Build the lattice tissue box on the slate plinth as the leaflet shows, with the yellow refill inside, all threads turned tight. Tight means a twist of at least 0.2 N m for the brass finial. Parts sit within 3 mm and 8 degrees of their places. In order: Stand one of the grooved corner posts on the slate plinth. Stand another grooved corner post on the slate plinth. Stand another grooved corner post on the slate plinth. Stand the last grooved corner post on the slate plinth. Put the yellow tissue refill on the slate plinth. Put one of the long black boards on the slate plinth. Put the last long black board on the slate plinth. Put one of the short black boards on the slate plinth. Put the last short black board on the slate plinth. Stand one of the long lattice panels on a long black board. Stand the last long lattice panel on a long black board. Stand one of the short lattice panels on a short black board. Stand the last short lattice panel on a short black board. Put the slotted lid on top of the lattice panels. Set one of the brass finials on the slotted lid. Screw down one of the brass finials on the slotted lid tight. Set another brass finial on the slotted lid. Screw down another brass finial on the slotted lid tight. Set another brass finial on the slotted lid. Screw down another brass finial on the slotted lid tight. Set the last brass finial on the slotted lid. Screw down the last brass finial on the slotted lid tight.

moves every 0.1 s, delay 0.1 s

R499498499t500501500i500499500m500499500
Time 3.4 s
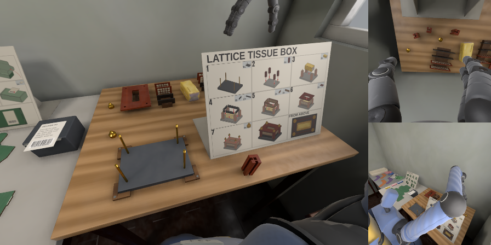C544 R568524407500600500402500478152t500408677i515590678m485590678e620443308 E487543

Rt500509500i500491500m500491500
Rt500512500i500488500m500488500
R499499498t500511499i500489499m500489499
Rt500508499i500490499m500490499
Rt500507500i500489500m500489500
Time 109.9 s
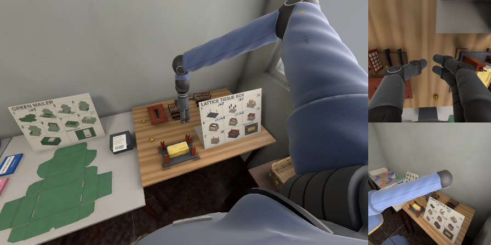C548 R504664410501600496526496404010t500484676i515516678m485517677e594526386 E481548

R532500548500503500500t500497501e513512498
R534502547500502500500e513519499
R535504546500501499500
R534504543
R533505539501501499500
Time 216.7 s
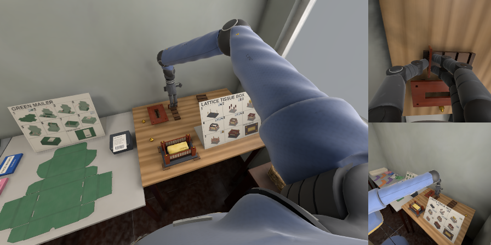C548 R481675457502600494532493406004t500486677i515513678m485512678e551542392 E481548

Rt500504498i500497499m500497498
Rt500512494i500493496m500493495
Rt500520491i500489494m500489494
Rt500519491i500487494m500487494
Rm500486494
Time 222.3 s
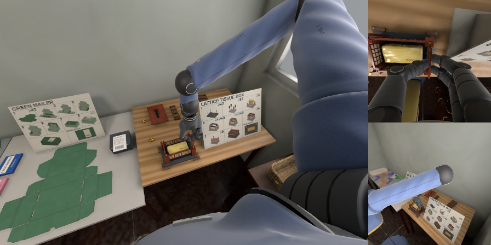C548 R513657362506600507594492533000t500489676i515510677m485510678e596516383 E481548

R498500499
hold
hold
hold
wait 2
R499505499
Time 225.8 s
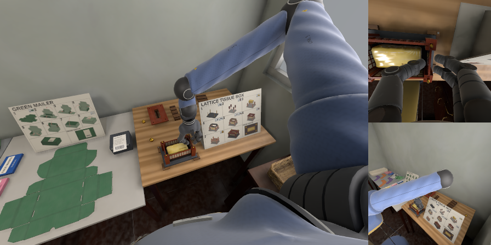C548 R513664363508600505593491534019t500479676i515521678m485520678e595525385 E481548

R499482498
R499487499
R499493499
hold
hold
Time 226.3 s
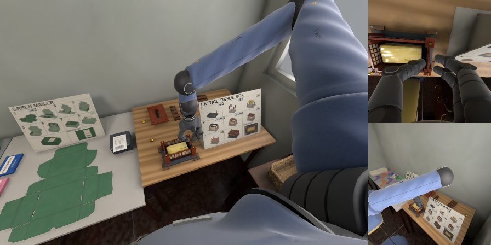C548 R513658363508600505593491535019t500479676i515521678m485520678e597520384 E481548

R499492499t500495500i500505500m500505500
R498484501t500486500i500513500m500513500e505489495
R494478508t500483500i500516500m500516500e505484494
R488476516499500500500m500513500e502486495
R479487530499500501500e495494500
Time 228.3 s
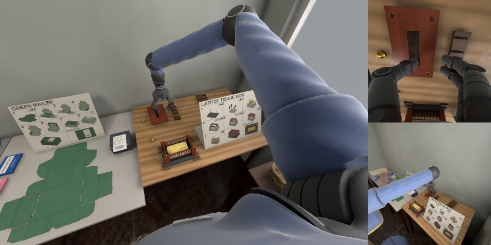C548 R465670436501600499594500535054t500461676i515537678m485538678e553533391 E481548

R495501506
hold
hold
hold
hold
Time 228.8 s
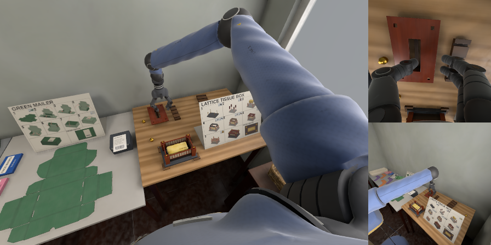C548 R463671439500600500594500535054t500461676i515537678m485538678e549535391 E481548

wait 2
R500498492
R501496485
R502493475
R502491466
R503489457
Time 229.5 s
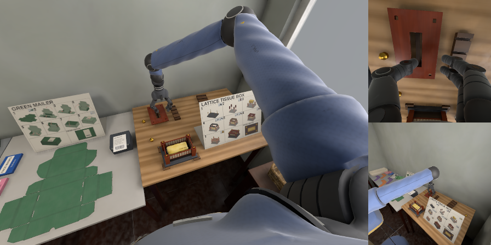C548 R464670433500600500594500535054t500461676i515537678m485538678e553533391 E481548

R505487449
R505487445
R505487445499501500500e513492498
R504488444e510491498
R504488444
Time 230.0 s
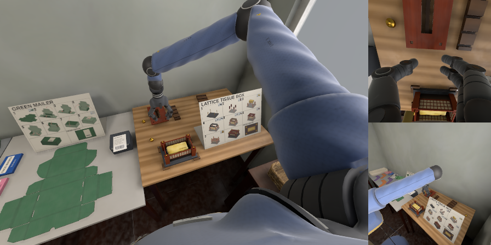C548 R467663406500600501594500534054t500461676i515537678m485538678e562527391 E481548

R504487444
R505487444
R505487444499501499500e501494499
R504487444e497493499
R504487444e496494499
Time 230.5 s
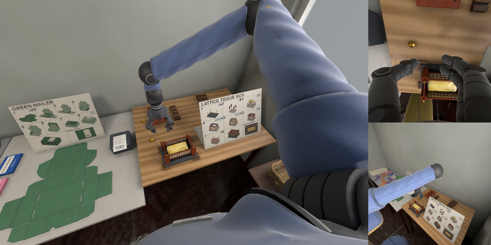C548 R470657376500600501594500534054t500461676i515537678m485538678e565523390 E481548

R504489447e495496500
R504496455e493500501
R502503465e491505502
R501509479e493508502
R500511492
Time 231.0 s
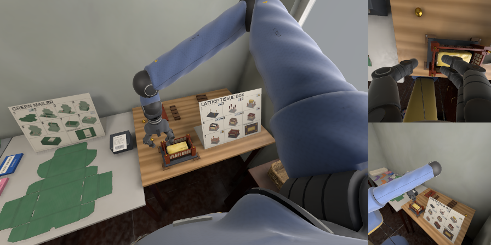C548 R473654351500600501594500533054t500461676i515537678m485538678e560521390 E481548

R500507497
hold
R499499498
hold
hold
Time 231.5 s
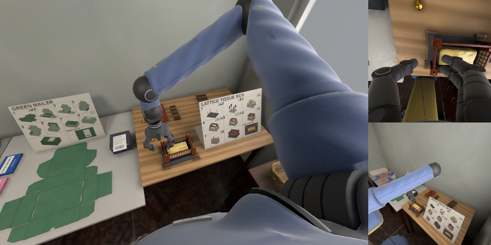C548 R473657348500600500594500533054t500461676i515537678m485538678e559523390 E481548

hold
hold
R499505499
R498510498
R497513498500501501500
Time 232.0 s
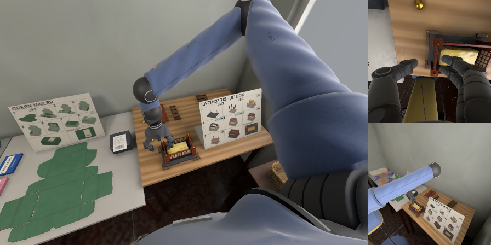C548 R473659348500600500594500533054t500461676i515537678m485538678e558524390 E481548

R497514499
R498512499
R498509498
R499507498
R499507498
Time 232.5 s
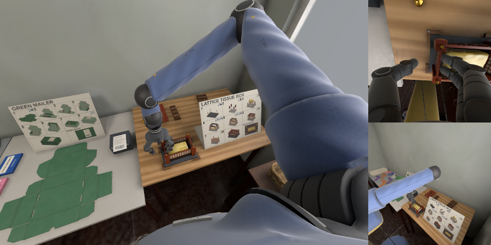C548 R472666348500600500595500533054t500461676i515537678m485538678e557530391 E481548

R500504499
R502500500
R503498500
R503499500
hold
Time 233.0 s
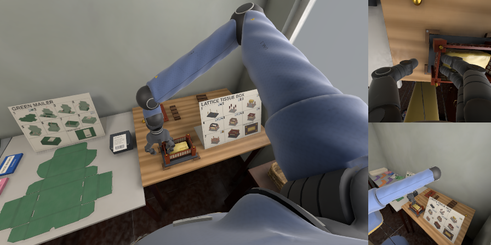C548 R473668349499600500595501533054t500461676i515537678m485538678e558532392 E481548

R500499499i500501501
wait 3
R500498499
R500493499
R500486499i500501500
R500477498e506482497
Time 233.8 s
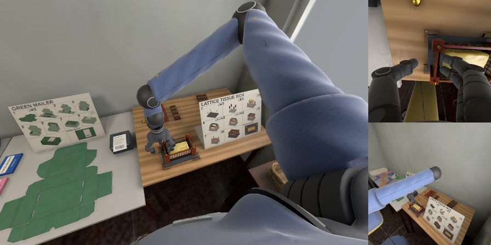C548 R473666349499600500595501533054t500461676i515538679m485538678e559531391 E481548

R500471500i500500499
R498471510
R497477521
R496491537
R494505549500499499500e511504501
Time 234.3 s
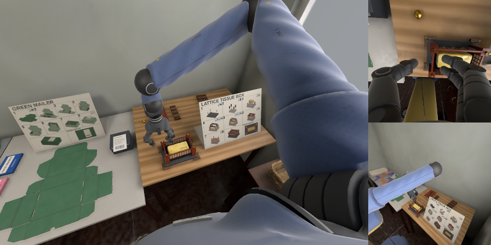C548 R472653356499600500595501533054t500461676i515538678m485538678e563521390 E481548

R493511555e505506501
R493511555e503507501
R494511553e503510502
R494511553e499509502
R494511554
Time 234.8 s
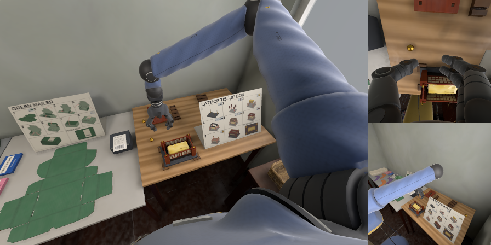C548 R469659386500600499594500533054t500461676i515538678m485538678e566524390 E481548

R494511555
R494511555501499501500
R494511554
R494511553
R494510551502500500500e478511502
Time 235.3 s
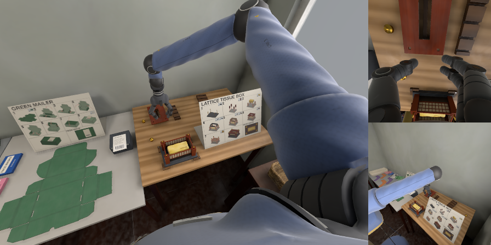C548 R466666417500600498594501534054t500461676i515538678m485538678e561529391 E481548

R494509545
R495507536
R497505525
R498502516
R498501507
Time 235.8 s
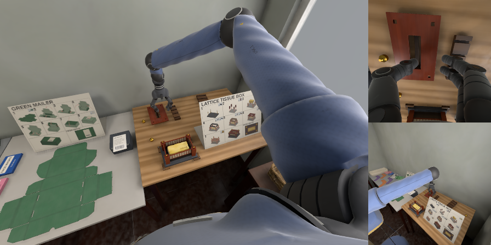C548 R464670438500600499594501534054t500461676i515538678m485538678e551534391 E481548

hold
hold
hold
hold
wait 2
R497504499
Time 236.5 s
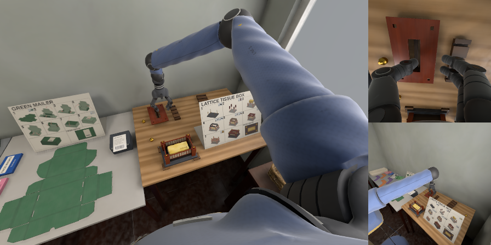C548 R464671439500600500594500534054t500461676i515538678m485538678e550535391 E481548

R495509499501499500500
R495513499
R497514500
R499513499
R500510498
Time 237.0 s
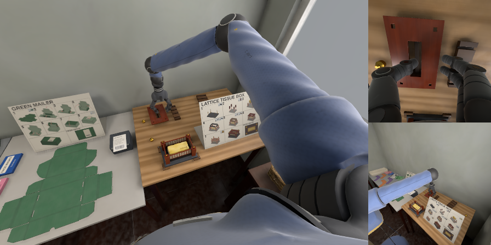C548 R462677440500600501594500535054t500461676i515538678m485538678e547539392 E481548

R500505498
hold
hold
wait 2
Rt500504500i500496500m500495500
hold
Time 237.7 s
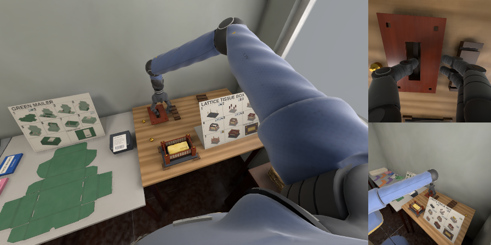C548 R462680439499600501594500535054t500461676i515538678m485537678e547541392 E481548

Rt500504500i500496500m500495500
Rt500504500i500496500m500499500
Rt500504500i500496500m500501500
Rt500501500i500496500
Rt500507498i500495499m500493498
Rt500516495i500488497m500485497
Rt500524492i500482495m500480495
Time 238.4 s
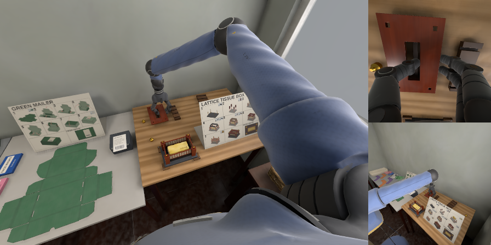C548 R462680439499600501594500535044t500466676i515533678m485533678e547541392 E481548

Rm500482495
Rt500524492i500481495m500482495
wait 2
R500492499
R500484499
R500477497500501500500
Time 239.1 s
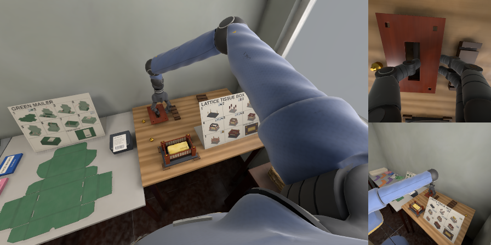C548 R462678439500600501594500535041t500468676i515531678m485531678e547541392 E481548

R501474493499503499500
R504470486499507500500
R508470477500512500500
R515476464500519500500
R518482454500524500500e534495499
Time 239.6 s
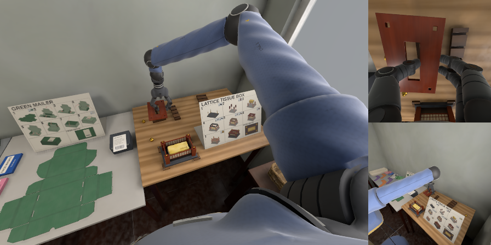C548 R465664432500600501598500521041t500468676i515531678m485531678e555532391 E481548

R520487448499527500500e535497498
R520488445499529500500
R520489445499530500500
R520489445499530500500
R521489445499529500500e527502496
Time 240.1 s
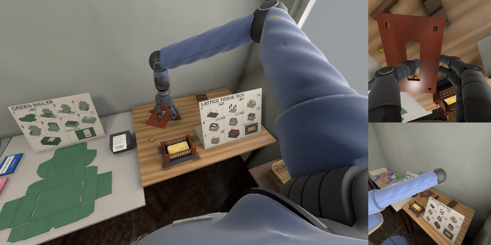C548 R476657404499600502595501467041t500468676i515531678m485531678e575530390 E481548

R521489444498529500500e524502496
R520489445498529500500e519494495
R520489446499529499500e512484495
R520489446499529499500e511486495
R518490449499527500500e513495496
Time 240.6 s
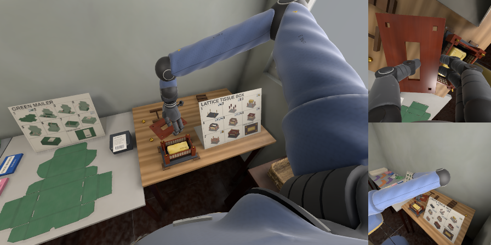C548 R488652374500600502563502422041t500468676i515531678m485531678e586527388 E481548

R516497457499523500500e511504498
R512504467499517499500e506507501
R507510480498510499500e501510501
R502512491499504499500
R499507496
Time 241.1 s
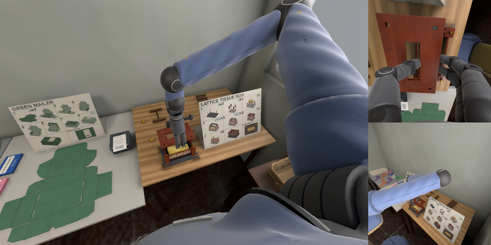C548 R495654357500600501534501406041t500468676i515531678m485531678e589527387 E481548

R499501498
hold
hold
hold
hold
hold
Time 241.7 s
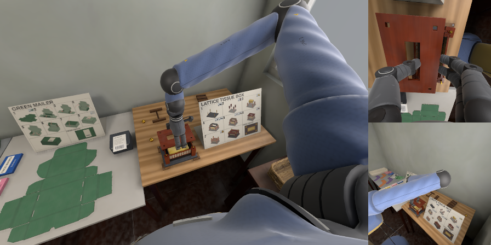C548 R495655357501600501534501406041t500468676i515531678m485531678e588529388 E481548

R501499493
R503500486500501501500
R505502481
R506503479
R504505482
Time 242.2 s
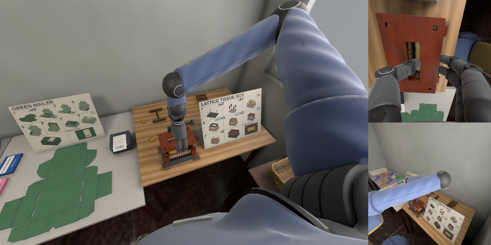C548 R497656351500600501533501406041t500468676i515531678m485531678e589530388 E481548

R502506489
R500505495e500504500
R500505497e502503500
R500505498500501500500
R500504499
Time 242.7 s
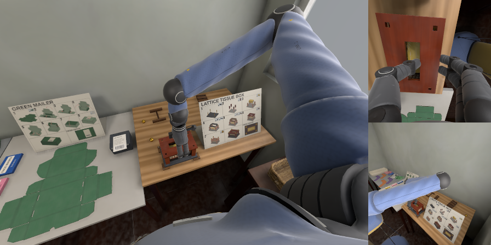C548 R499660347500600501533501406041t500468676i515531678m485531678e587532389 E481548

R500503500
R501503500
R499502500
R498500500
R497501498
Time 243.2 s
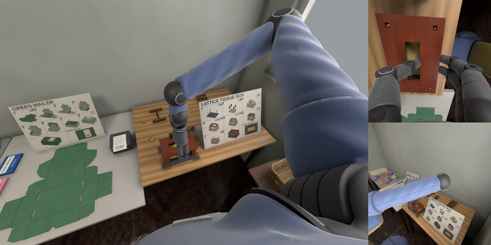C548 R498662348500600501533501406041t500468676i515531678m485531678e588534389 E481548

R498501497
R500499497
R501499496
R501499498
R500500500
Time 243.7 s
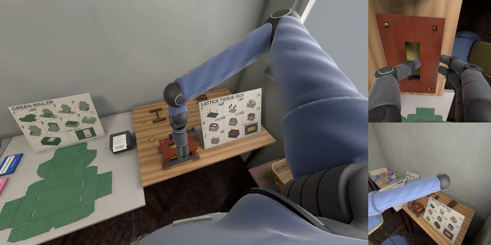C548 R498663347500600501533501405041t500468676i515531678m485531678e587535389 E481548

R499501499
R499500499
hold
hold
hold
R499499498t500512497i500490498m500491498
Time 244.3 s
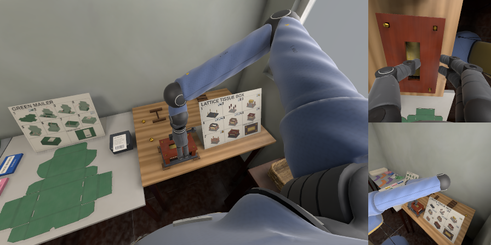C548 R498664347500600501533501405041t500468676i515531678m485531678e587536389 E481548

Rt500501500i500499500m500499500
R500499499t500499500i500501500m500501500
Rt500498500i500503500m500503500
Rt500497500i500503500m500503500
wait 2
Ri500501500m500501500
